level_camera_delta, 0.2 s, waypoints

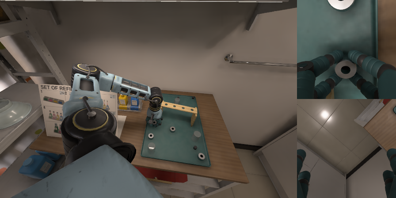R 504 252 40, 0 100 0, -58 0 82, 112, tips 19 -66 131, 19 66 131, -19 66 131, -19 -66 131. L 33 586 412, 0 100 0, -96 0 29, 6, tips 19 10 131, 19 -12 131, -19 -13 131, -19 11 131. Base. Head 55 43. Camera 606, 0 68 73, 100 0 0

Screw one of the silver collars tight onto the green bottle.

R500500500i500500500m500500500r500500500 L500495500500500500494t500493498i500512494m500511495r500489496 B500500500
